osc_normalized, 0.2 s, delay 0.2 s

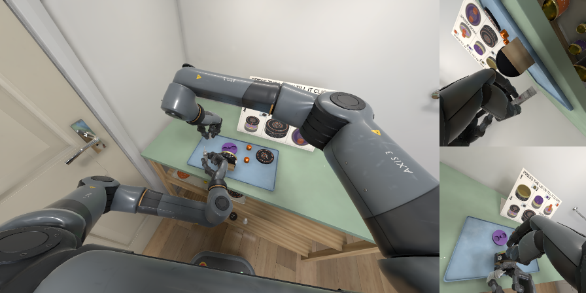R 533 110 995, -1 -1 -100, 78 -63 0, 4, tips 17 36 123, 24 55 124, 6 57 124, -14 43 56. L 482 111 904, 66 75 -6, -75 66 7, 15, tips 17 -29 124, 25 -61 125, 6 -60 124, -13 -42 58. Base. Camera 128 11 1401, 65 9 -75, 14 -99 0

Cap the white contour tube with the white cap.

[-0.062, 0.004, -0.020, 0.005, 0.008, -0.052, 1.00, 0.000, 0.000, 0.000, 0.000, 0.000, 0.000, 0.000, 0.000, 0.000, 0.000, 0.000, 0.000, 0.000, 0.000, 0.000, 0.000, 0.000, 0.000, 0.99, 0.000, 0.000, 0.000, 0.000, 0.000, 0.000, 0.000, 0.000, 0.000, 0.000, 0.000, 0.000, 0.000, 0.000, 0.000]
